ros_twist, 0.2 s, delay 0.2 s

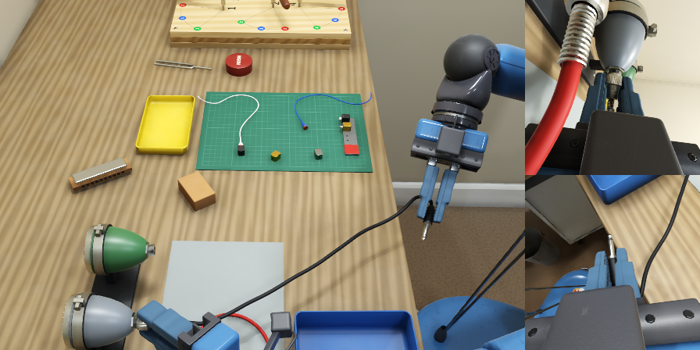R 333 -3 83, 30 70 -64, 92 -40 0, 11. L 707 151 72, 73 -67 -13, -1 -20 98, 18. Base. Camera 593 554 709, -3 -71 -70, -100 4 0

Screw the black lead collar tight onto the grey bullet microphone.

right_twist: {linear: {x: 0.000, y: 0.000, z: 0.000}, angular: {x: 0.00, y: 0.00, z: 0.00}}
right_gripper: {position: 0.000}
left_twist: {linear: {x: -0.001, y: -0.004, z: -0.002}, angular: {x: 0.89, y: -0.06, z: -0.02}}
left_gripper: {position: 0.008}
cmd_vel: {linear: {x: 0.000, y: 0.000}, angular: {z: 0.00}}
